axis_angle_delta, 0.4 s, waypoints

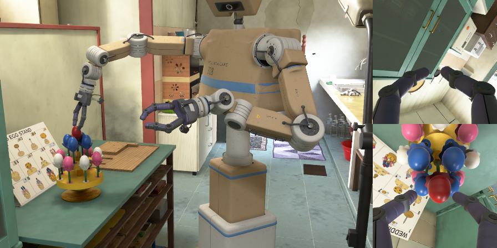R 592 -347 322, 31 -1 -95, -9 99 -4, 51, tips 0 -34 146, 0 33 147. L 518 329 466, 99 4 -14, -10 85 -52, 16, tips 0 16 146, 0 -16 147. Base. Camera 862 1278 691, -42 -88 -23, -90 44 -1

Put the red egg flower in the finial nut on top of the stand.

right position: -8.3 0.2 3.0; rotation: 0.03 1.00 -0.01 0.6; gripper: 5.1; thumb: 0.0 0.0 0.0; index: 0.0 0.1 0.0
left position: -0.1 -0.1 0.1; thumb: 0.0 0.0 0.0; index: 0.0 0.0 0.0
base: 0.0 0.0 0.0
